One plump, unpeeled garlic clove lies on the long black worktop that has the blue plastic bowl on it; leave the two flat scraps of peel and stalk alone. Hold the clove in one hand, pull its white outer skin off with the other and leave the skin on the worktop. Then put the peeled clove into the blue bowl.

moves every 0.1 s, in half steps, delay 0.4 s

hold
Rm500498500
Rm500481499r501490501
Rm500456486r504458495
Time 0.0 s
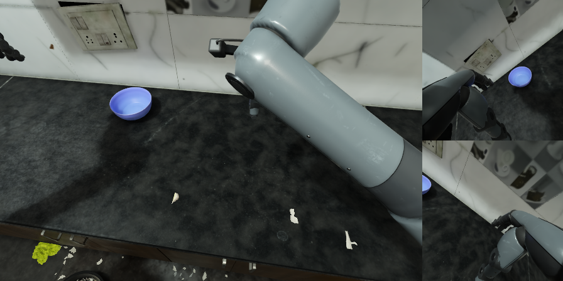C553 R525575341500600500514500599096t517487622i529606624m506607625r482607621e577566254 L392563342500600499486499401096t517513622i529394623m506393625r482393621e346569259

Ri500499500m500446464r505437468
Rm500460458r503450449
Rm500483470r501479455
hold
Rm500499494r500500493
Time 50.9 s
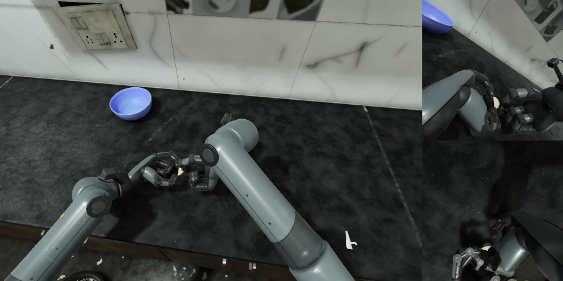C553 R483631322409540512537590477009t517528608i526564609m506543575r487540566e556603241 L479632322596527491497481402010t517472607i526436608m506455564r487458557e393618220

R500490500499500522500 L500488500500500488500
R498492499502500522500 L500488500499500490500
R497496501502500522500 L499492502499500493500
R497500501502500522500 L500494500498500495500
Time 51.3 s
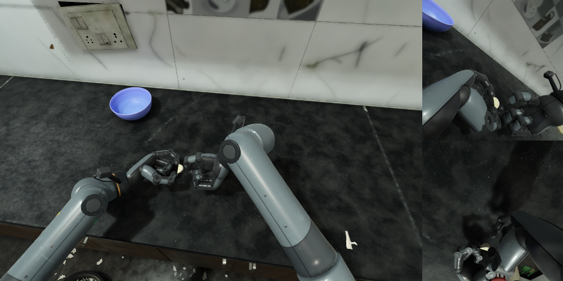C553 R484628322404524512521595477009t517528608i526564609m506543575r487540566e556604237 L479629322598518491495480402010t517472608i526436608m506455564r486457556e392617221

R496502500503500520500
R496502500502502517500 L500498500
hold
R500500500500500504500
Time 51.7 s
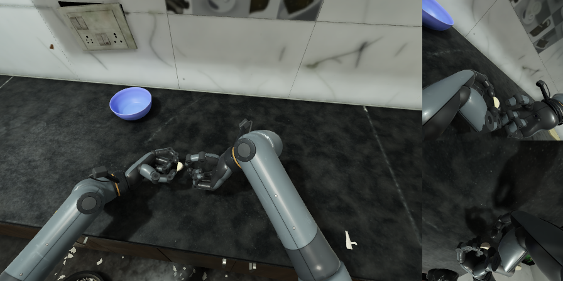C553 R484625322401508512505597478009t517528608i526564609m506543575r487540566e555606234 L479626322599511491494480402010t518472608i526436608m506455564r486457556e390617221

hold
R500500500
hold
hold
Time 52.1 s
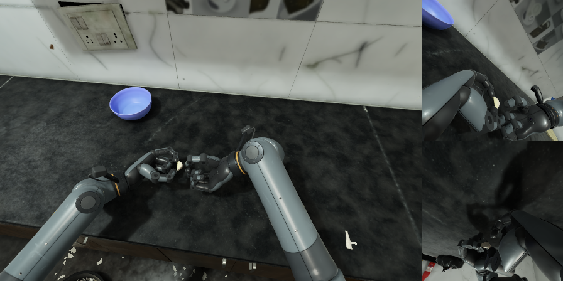C553 R483625322401496513493597479009t517528608i526564609m506543575r487540566e553608231 L479625322599510491493479402010t518472608i526436608m506455564r486457556e390617221

R496500500i500499500
R491500500t501503499i500497499m500500499r500500499
R488498500t500502500i500498500m500501500r500500501
R490498501t500501500i500499500r500500501
R491500500t500503499i500497499m500500498r500500498
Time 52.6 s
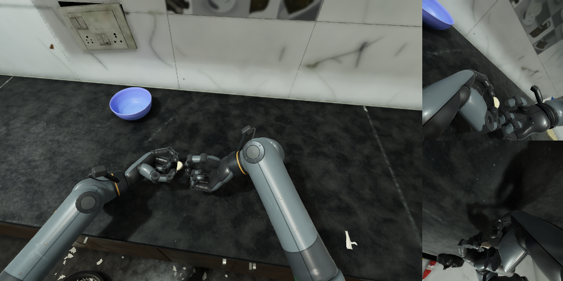C553 R483625322401495513492597479009t517528608i526564609m506543575r487540566e553608231 L479625322599510491493479402010t518472608i526436608m506455564r486457556e390617221

R491500500t500499500i500499500m500500501r500499500
Rt500501499i500498499m500499500r500500499
Rt500500501i500501501m500500501r500500501
hold
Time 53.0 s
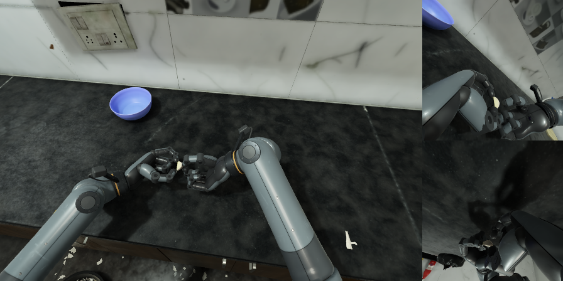C553 R481625322401495513492597479007t518530607i525562609m506544574r487540567e552609232 L479625322599510491493479402010t518472608i526436608m506455564r486457556e390617221

Rm500500501
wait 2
Rt500505500i500495500
hold
Rt500505500i500495500
Rt500499500i500499500
Rt500500498i500498498m500500499
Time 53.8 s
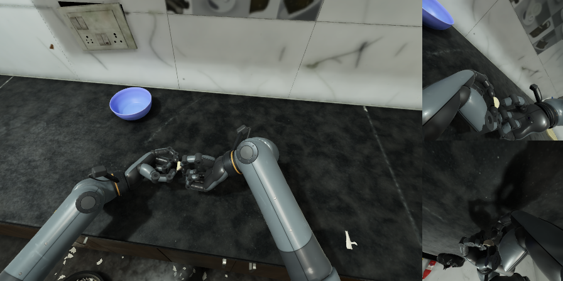C553 R480625322401495513492597479005t518531608i525561609m506544575r487540566e551609232 L479625322599510491493479402010t518472608i526436608m506455564r486457556e390617221

Rt501502498i500497498m500500497r500500497
Ri500497498
Rt501504499i500496499m500500497r500500497
Rt500502499i500498499m500500497r500500497
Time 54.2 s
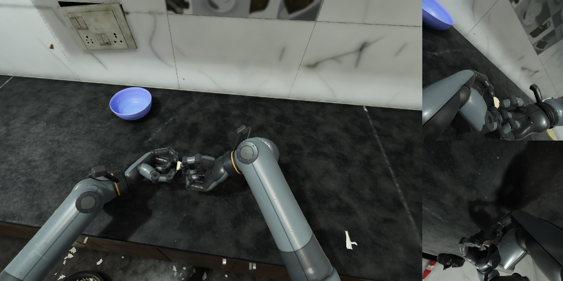C553 R480625322401495513492597479000t517535608i525557610m506544575r487540566e551609232 L479625322599510491493479402010t518472608i526436608m506455564r486457556e390617221

Rm500500497
Rm500500497r500501498
hold
hold
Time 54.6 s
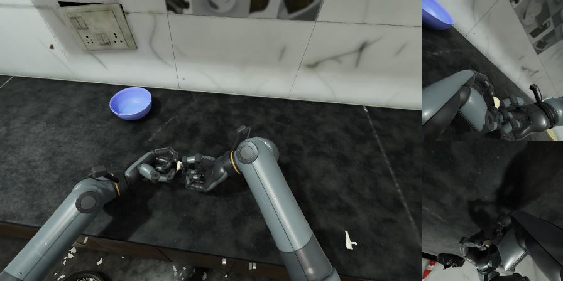C553 R480625322401495513492597479000t517534607i525556609m506544572r487540563e551609232 L479625322599510491493479402010t518472608i526436608m506455564r486457556e390617221

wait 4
Lt500495498i500504499
hold
hold
Lt500493497i499506498r500500501
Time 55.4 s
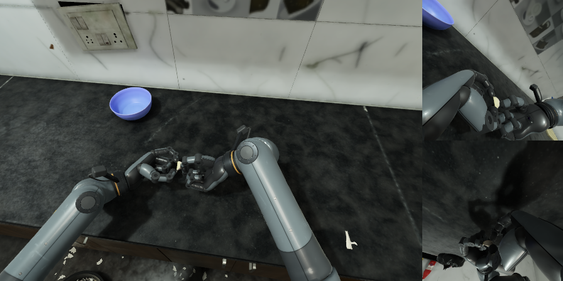C553 R480625322401495513492597479000t517534607i525556609m506544568r487541561e551609232 L479625322599510491493479402010t518472608i526436608m506455564r486457556e390617221

Lt501491496i500508496
Li499509496
hold
hold
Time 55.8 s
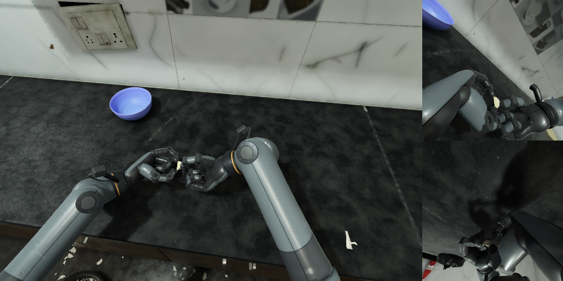C553 R480625322401495513492597479000t517534607i525556608m506544568r487541561e551609232 L479625322599510491493479402009t517471608i526436609m506455564r486457556e390617221

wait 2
Rt501503499
Ri500497499
Rm500501499r500501499
hold
R502500501m500500499r500500499
hold
R503500499
R504500500m500500499r500500499
hold
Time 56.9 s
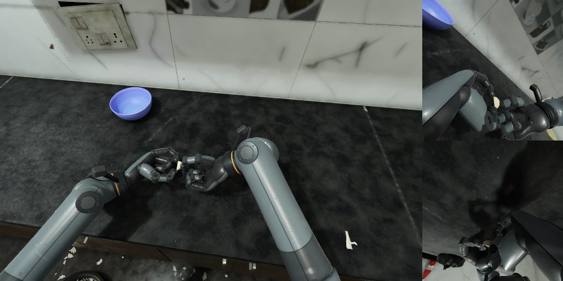C553 R480625322401495513492597479000t517534608i525556609m506545567r487542560e551609232 L479625322599510491493479402009t517471608i526436609m506455564r486457557e390617221

Rt501504498
R503500499t502505498i500496498m500500499r500501499
Rt502506497i500495497m500501498
Ri500494497r500501499
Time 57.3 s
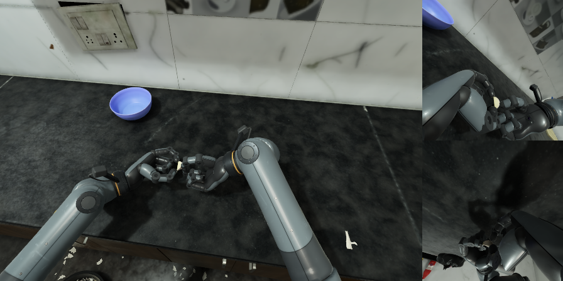C553 R480625322401495513492597479000t517534608i525556609m506544566r487542559e552609232 L479625322599510491493479402009t517471608i526435609m506455564r486457557e390617221

Rt502507496r500500499
Rt502508496i500493496m500500499r500500499
hold
Rt502509496i500492496
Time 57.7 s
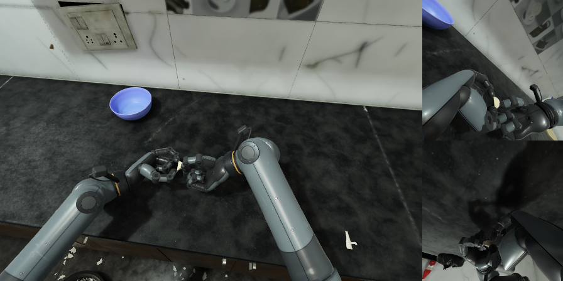C553 R481625322401495513492597479000t517535608i525556609m506545565r486543558e552609232 L479625322599510491493479402009t517471608i526436609m506455564r486457557e391617221

R504500500
hold
R504500500
R503500499 Lt501497499i500503499
Rt502506497i500494497 Lt500498500i500502500
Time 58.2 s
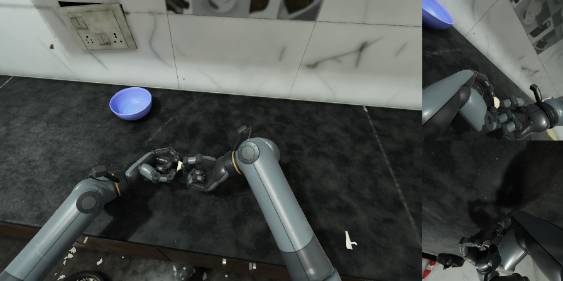C553 R481625322401495513492597479000t517535608i525556609m506545563r486543557e552609232 L479625322599510491493479402009t517471608i526436609m506455564r486457557e391617221

Rt502504498i500496499 Lt499505504i500498504m500501511r500503510
Ri500496498m500500501r500500501 Lt499504503i500498503
R500500500m500500502 Lt499503502i500497502r500502507
Lr500500502e490498506
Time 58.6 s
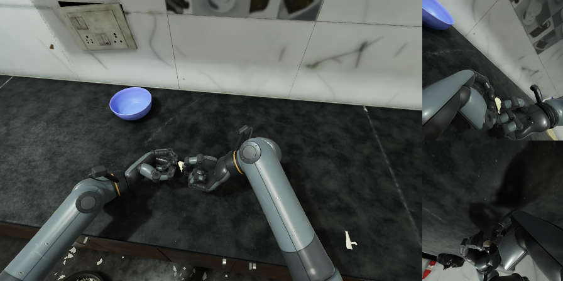C553 R482625322401495513492597479000t517536608i525555609m506545563r486543557e552609232 L479625322599510491493479402000t518463604i525444605m506455564r486457557e390617221

Le458490522
Le435480539
L499498502e432474544
Le441474545
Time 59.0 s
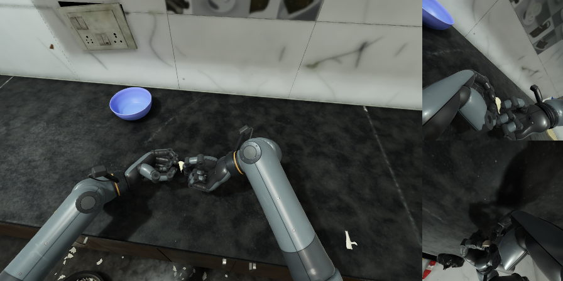C553 R482625322401495513492597479000t517536608i525555610m506545564r486543557e552609232 L479625322599510491493479402000t517466607i525442609m506456574r487460566e390617221

Le450474541
Le459476537
Le468478533
Le475482528
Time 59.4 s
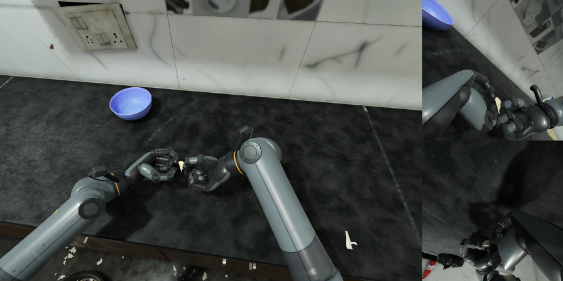C553 R482625322401495513492597479000t517536608i525555610m506545565r486543558e552608232 L479625322599510491493479402001t517466607i525441609m506456575r487460567e379613228

Le483484522
L500500500e486486517
Le489490515
L500500500
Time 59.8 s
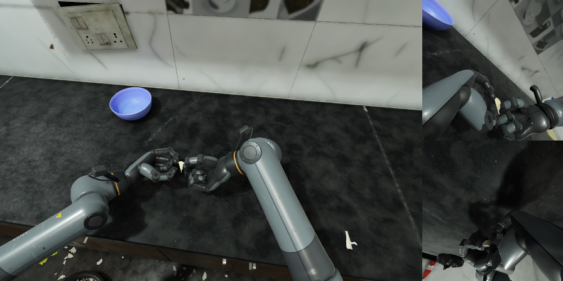C553 R482625322401495513492597479000t517536608i525555610m506545565r486543558e552609232 L479625322599510491493479402001t517466607i525441609m506456575r487460567e370608236

Le494494510
hold
hold
Le499498506
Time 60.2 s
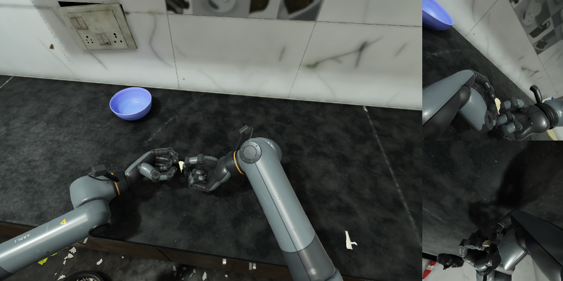C553 R482625322401495513492597479000t517536608i525555610m506545565r486543558e552609232 L479625322599510491493479402001t517466607i525441609m506456575r487460567e367605240

L498500499t500505500i500495500
L496500500t500510501i501490500
L490498501501502498500t500513500i501486500
L486498501t500511500
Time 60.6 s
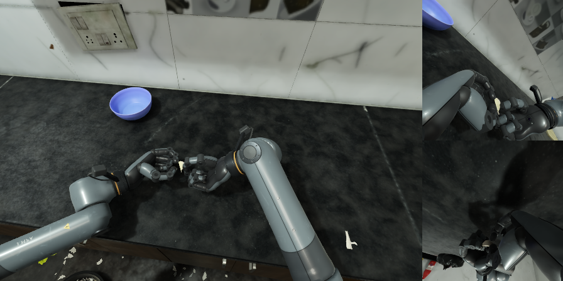C553 R482625322401495513492597479000t517536608i525555610m506545565r486543558e552609232 L479625322599510491493479402001t517466607i525441609m506456575r487460567e366604242

L484498500502496501500
L486496497503488502500
L490496494505482503500
L493498492507480504500e536532435
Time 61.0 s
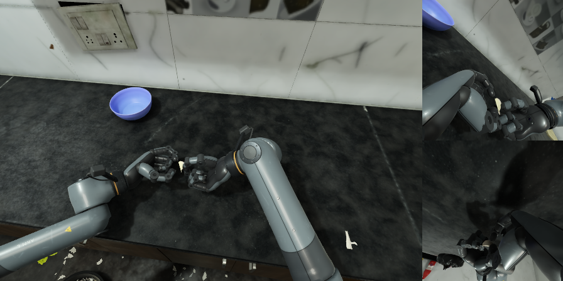C553 R482625322401495513492597479000t517536608i525555610m506545565r486543558e552609232 L478625322599510491493479402015t517475608i526432609m506456575r487460567e365603243

L498498492509478505500e546532430
L499500493509476505500
L502498492507476504500
L503498490507478504500
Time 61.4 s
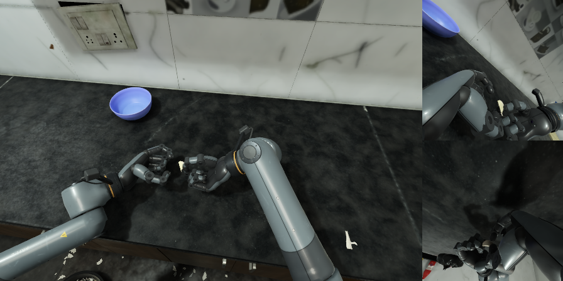C553 R482625322401495513492597479000t517536608i525555610m506545565r486543558e552609232 L474625322599511498501481402024t517481607i526426609m506456575r487460567e366606235

L505498491509478505500
L505500491509476505500
L504500493507478504500
L503500495503486502500
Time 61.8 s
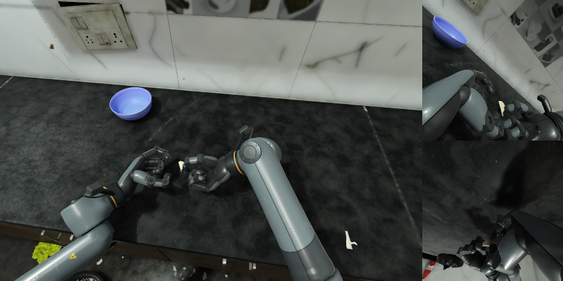C553 R482625322401495513492597479000t517536608i525555610m506545565r486543558e552609232 L474624321598515516518488402024t517481607i526426609m506456575r487460567e379613219

L502500497502492501500
hold
L500500500
L500500500500500500500
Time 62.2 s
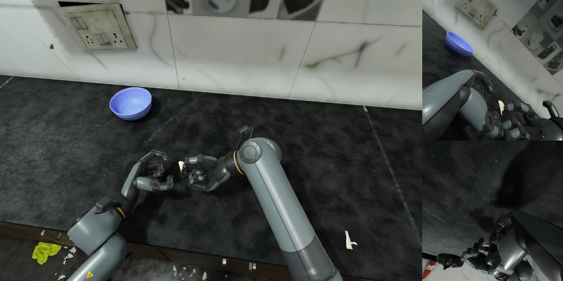C553 R482625322401495513492597479000t517536608i525555610m506545565r486543558e552609232 L475624321593517534535495406024t517481607i526426609m506456575r487460567e398615203

hold
hold
L504500500
L509502500
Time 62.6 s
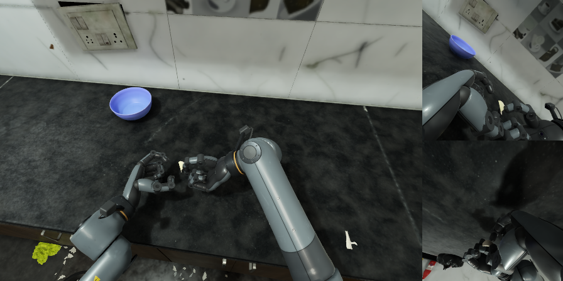C553 R482625322401495513492597479000t517536608i525555610m506545565r486543558e552609232 L475624320591517537538496408024t517481607i526426609m506456575r487460567e403614200

L513502501
L517502503
L518504505
L516504504
L515502506
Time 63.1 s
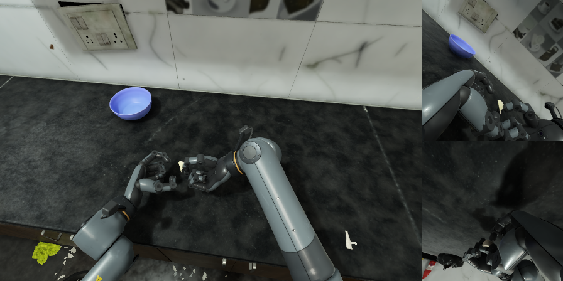C553 R482625322401495513492597479000t517536608i525555610m506545565r486543558e552609232 L476624320591517537538496408024t517481607i526426609m506456575r487460567e404614200

L515502506
L511502504
L507502504
hold
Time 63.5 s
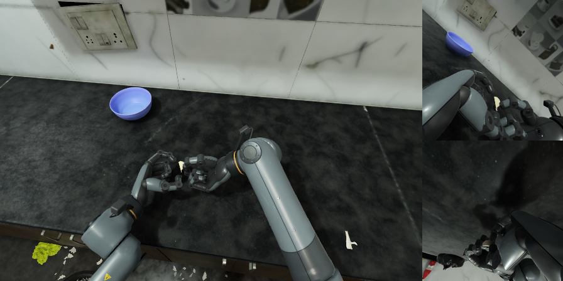C553 R482625322401495513492597479000t517536608i525555610m506545565r486543558e552609232 L480625321591517537538496408024t517481607i526426609m506456575r487460567e408615201

L500500500
hold
hold
L500498500499508502500
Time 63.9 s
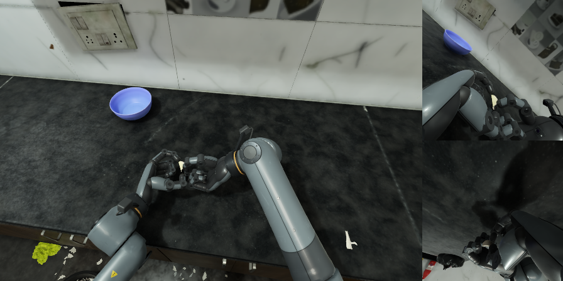C553 R482625322401495513492597479000t517536608i525555610m506545565r486543558e552609232 L482625323591517537538496408024t517481607i526426609m506456575r487460567e411615202

L497498501497514501500e425512543
L495500502497510501500
L496500503
hold
hold
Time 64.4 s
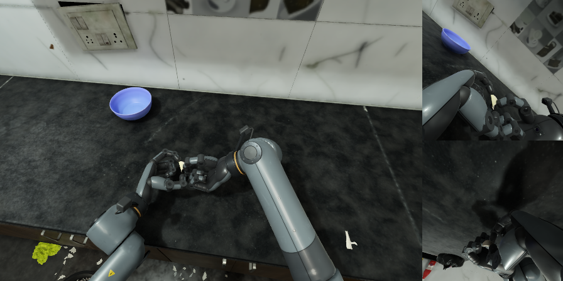C553 R482625322401495513492597479000t517536608i525555610m506545565r486543558e552609232 L482625322593518533535496406024t517481607i526426609m506456575r487460567e408616204

hold
hold
Lt500495500i499505500
hold
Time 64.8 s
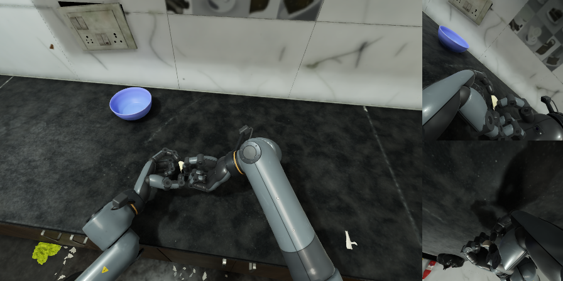C553 R482625322401495513492597479000t517536608i525555610m506545565r486543558e552609232 L482625322593518531532495405024t517481607i526426609m506456575r487460567e400617208

Li499505500
Lt500498500i499505500
Lt500503500i499505500
Lt500501499i500501499
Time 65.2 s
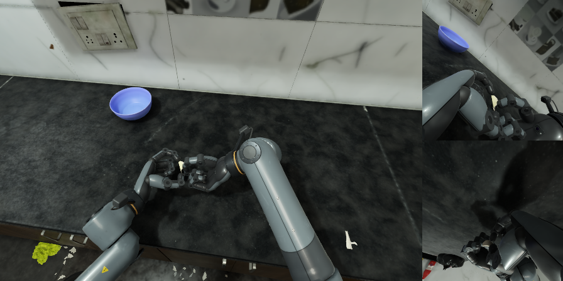C553 R482625322401495513492597479000t517536608i525555610m506545565r486543558e552609232 L481625322593518531532495405020t517479608i526429609m506456575r487460567e400617208

Lt500499499i500501499m500500497r500500497
Lt501497500i500503499
Lm500500497r500500497
Lt500498500m500500497r500500497
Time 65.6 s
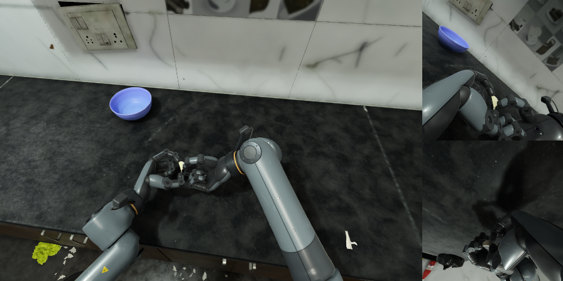C553 R482625322401495513492597479000t517536608i525555610m506545565r486543558e552609232 L481625322593518531532495405017t517479608i526433609m506456575r487460567e400617208

Lm500500497
Lr500499498
Ri499495497r500499501 Li500502499
Rt501505498
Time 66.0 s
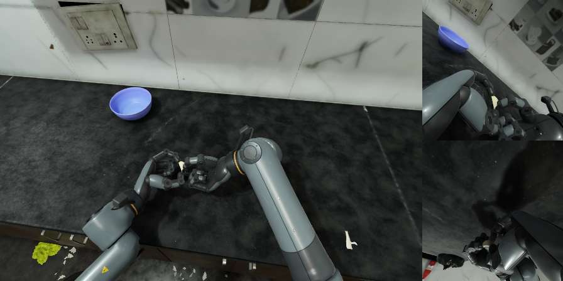C553 R482625322401495513492597479000t517535608i525555609m506545565r486543558e552609232 L481625322593518531532495405016t518477608i526433609m506456571r487460563e400617208

Ri500494496m500500499r500500499
Ri500494497
Rt502504498i500495497
Ri500496498
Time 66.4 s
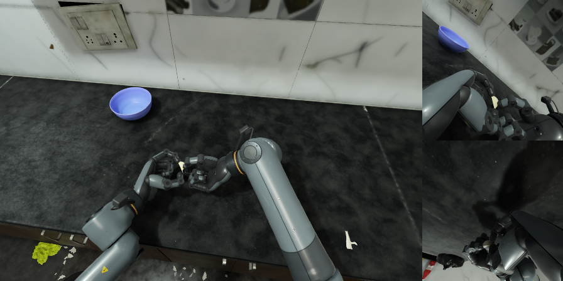C553 R482625322401495513492597479000t517535608i525555609m506545565r487542558e552609232 L481625322593518531532495405014t517476607i526434609m506456569r487459561e400617208

Rm500500501r500500501
hold
hold
hold
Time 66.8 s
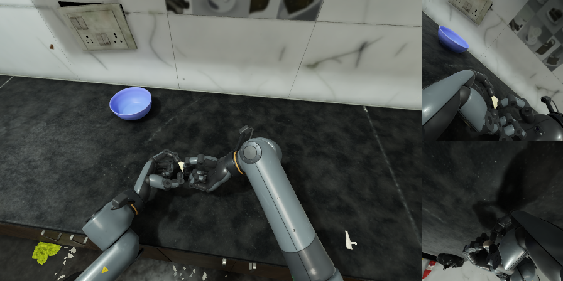C553 R482625322401495513492597479000t517535608i525555609m506545564r487542557e552609232 L481625322593518531532495405014t517476607i526434609m506456569r487459561e400617208

hold
Lt501499500i500503500
hold
Lt500498500i500503499m500500499
Rt502505498i500495497 Li500504499r500500499
Rt502506498i500494497m500500499r500500499 Lt500498499i500504498m500500498r500499498
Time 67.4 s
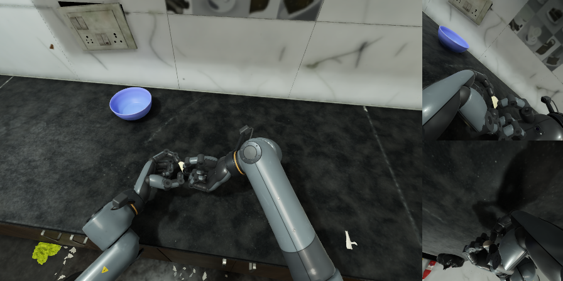C553 R482625322401495513492597479000t517535608i525555609m506545565r487542558e552609232 L481625322593518531532495405014t517476607i526434608m506456569r487459561e400617208

Rt502505498i500495497 Lt501497499i500505498m500500497r500499498
Rt502506498i499494497 Lr500499498
Rt502507497i499493496m500500499 Lt501496499i500506498m500499498r500499498
Rt502508496 Lt501495498i500507497
